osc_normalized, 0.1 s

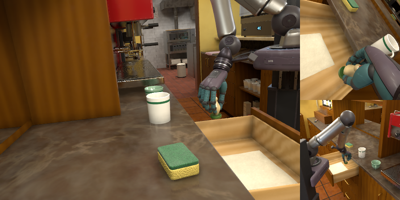R 414 -142 937, 0 0 -100, 99 -16 0, 25, tips 15 26 124, 21 65 126, 4 67 126, -12 60 122, -28 62 109. Camera 1152 194 1208, -72 -63 -27, -64 77 -9

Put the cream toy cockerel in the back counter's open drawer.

[0.004, 0.001, -0.138, 0.000, 0.000, 0.000, 0.78, 0.000, 0.000, 0.000, 0.000, 0.000, 0.000, 0.000, 0.000, 0.000, 0.000, 0.000, 0.000, 0.000, 0.000, 0.000]
